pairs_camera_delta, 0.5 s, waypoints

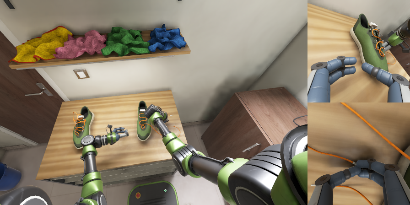R 55 173 997, 1 60 80, -93 29 -21, 0, tips 0 -4 128, 12 4 130, -12 3 130. L -192 189 885, 55 -24 80, 83 6 -56, 10, tips 0 15 130, 12 -13 130, -12 -13 131. Base. Camera 1785, 0 -60 -80

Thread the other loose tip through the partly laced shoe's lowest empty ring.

R: position x=-1 y=+1 z=+2 rotation rx=+0.1 ry=-0.3 rz=+0.1 thumb thumb_x=+0 thumb_y=-1 thumb_z=+1 index index_x=+0 index_y=+1 index_z=+0 middle middle_x=+0 middle_y=+2 middle_z=-1 | L: position x=+0 y=+0 z=+1 rotation rx=+0.2 ry=-0.3 rz=+0.2 grip=+1 thumb thumb_x=+0 thumb_y=+0 thumb_z=+0 index index_x=+0 index_y=+0 index_z=+0 middle middle_x=+0 middle_y=+0 middle_z=+0 | base forward=+0 left=+0 turn_left=+0.0
